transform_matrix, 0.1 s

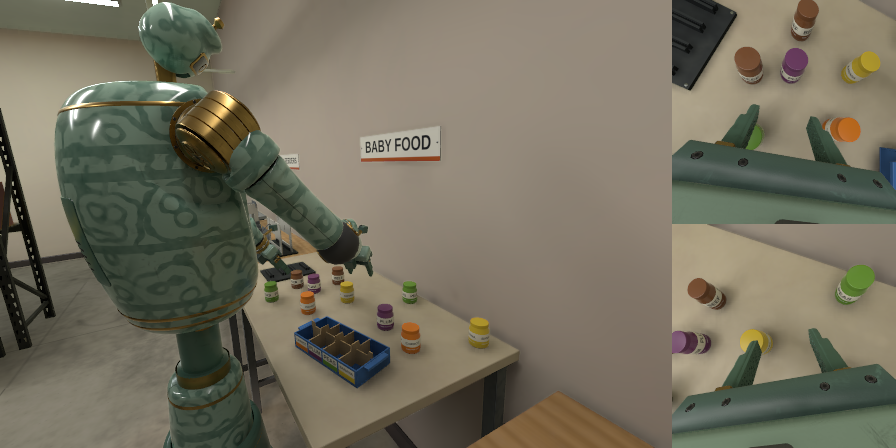R 547 1 987, 52 25 -82, 42 -91 -1, 64. L 374 243 985, 58 -1 -82, -1 -100 0, 64. Base. Camera -166 -763 1388, 61 76 -21, 77 -64 -5
right matrix: 0.744 0.416 0.523 0.547 0.336 -0.909 0.246 0.001 0.578 -0.008 -0.816 0.987; gripper: 0.064
left matrix: 0.816 -0.006 0.577 0.374 -0.003 -1.000 -0.006 0.243 0.577 0.003 -0.816 0.985; gripper: 0.064
base: 0.000 0.000 0.000

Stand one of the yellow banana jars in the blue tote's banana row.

right matrix: 0.744 0.416 0.523 0.547 0.335 -0.909 0.246 0.001 0.578 -0.008 -0.816 0.987
left matrix: 0.816 -0.005 0.577 0.374 -0.003 -1.000 -0.006 0.243 0.577 0.003 -0.816 0.985
base: 0.000 -0.003 0.075
